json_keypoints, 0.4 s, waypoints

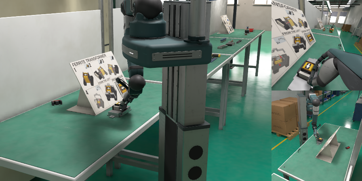R 55 -383 51, 42 -40 -81, -69 -72 0, 34, tips 15 14 124, 15 82 125, 6 45 63. Base. Camera 488 1233 608, -28 -92 -28, -96 30 0
{"arm": {"points": [4.9, -334.7, 148.5, 74.2, -363.0, 50.9, 36.7, -402.2, 50.7], "thumb": [14.9, 14.0, 124.4], "index": [15.0, 81.7, 125.5], "middle": [6.1, 44.7, 62.8]}, "base": [0.0, 0.0, 0.000]}

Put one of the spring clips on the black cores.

{"arm": {"points": [4.9, -334.6, 143.2, 69.0, -368.2, 45.5, 42.1, -396.4, 45.3], "thumb": [15.0, 34.0, 121.3], "index": [16.4, 62.9, 122.4], "middle": [6.1, 44.8, 62.8]}}
